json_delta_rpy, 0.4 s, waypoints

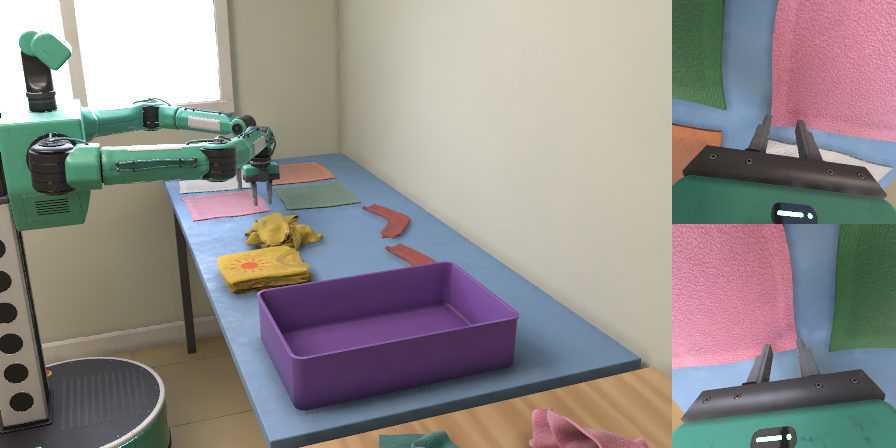R 662 68 35, 0 0 -100, 100 0 0, 35. L 657 286 28, -1 0 -100, -100 0 1, 35. Base. Camera 187 -2062 740, 30 89 -34, 94 -33 -2

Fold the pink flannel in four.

{"right": {"position": {"x": 0.0, "y": 0.0, "z": -12.0}, "rotation": {"roll": 0.0, "pitch": -0.3, "yaw": 0.2}}, "left": {"position": {"x": -0.7, "y": -1.9, "z": -6.0}, "rotation": {"roll": -0.4, "pitch": -0.3, "yaw": 0.8}}, "base": {"forward": -0.4, "left": -0.3, "turn_left": 0.0}}
